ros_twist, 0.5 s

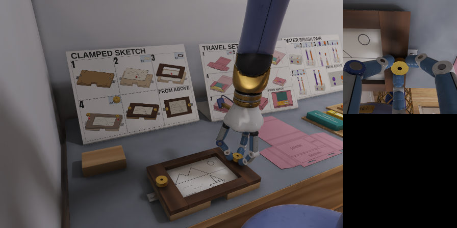R 384 -76 48, 0 0 -100, -57 -82 0, 21, tips 0 -18 146, 15 9 146, -18 7 146. Base. Camera 61 313 396, 78 -46 -43, -50 -86 1

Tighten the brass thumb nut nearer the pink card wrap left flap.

twist: {linear: {x: 0.001, y: 0.001, z: 0.001}, angular: {x: 0.02, y: -0.01, z: -2.09}}
gripper: {position: 0.006}
thumb: {thumb_x: 0.000, thumb_y: 0.000, thumb_z: 0.000}
index: {index_x: 0.000, index_y: 0.000, index_z: 0.000}
middle: {middle_x: 0.000, middle_y: 0.000, middle_z: 0.000}
cmd_vel: {linear: {x: 0.000, y: 0.000}, angular: {z: 0.000}}
